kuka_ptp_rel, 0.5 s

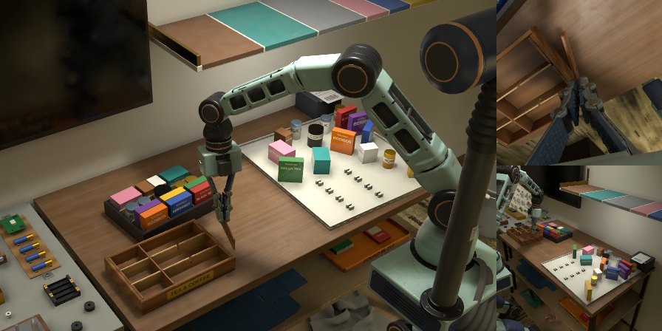R joints -32 38 2 84 7 64 47, 458 318 112, -17 5 -98, -30 -95 1, 3. Torso joints 251. Base. Camera -628 1072 1163, 66 -50 -56, -59 -81 3

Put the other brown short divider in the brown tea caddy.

PTP_REL {A1 -6.66, A2 14.55, A3 3.04, A4 -25.58, A5 -4.77, A6 12.21, A7 -5.11}
GRIP(0.0)
